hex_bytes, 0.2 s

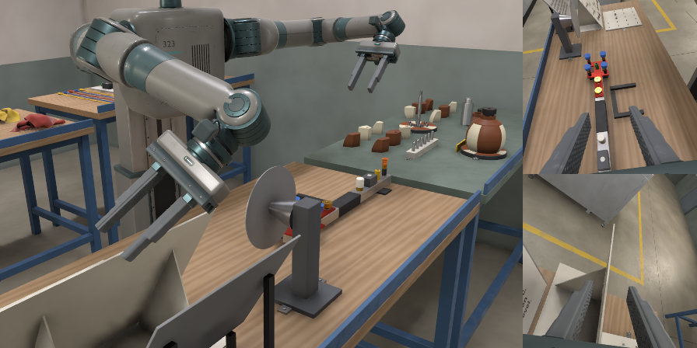R -211 349 705, -71 61 -35, -69 -50 52, 50. L 307 302 1654, -45 68 -58, -79 0 61, 57. Base. Camera 648, 0 33 94, 100 1 0

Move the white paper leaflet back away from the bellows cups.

7C97F784880E8117EC9B68008008008008008008E1800800800
